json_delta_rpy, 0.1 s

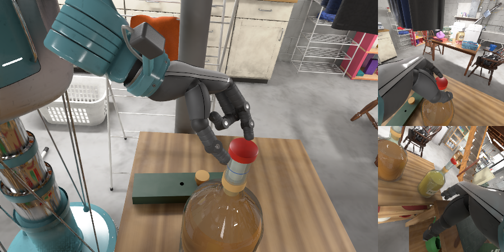R 385 -140 335, 0 0 -100, 100 0 0, 96, tips 15 -12 123, 21 106 124, 4 106 125. L 579 154 386, 71 -1 -71, -1 -100 0, 29, tips 15 -16 124, 16 -77 125, 6 -44 74. Base. Camera 682 -91 622, -46 61 -64, 76 65 7

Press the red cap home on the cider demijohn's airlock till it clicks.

{"left": {"position": {"x": 0.0, "y": -2.8, "z": -4.1}}}
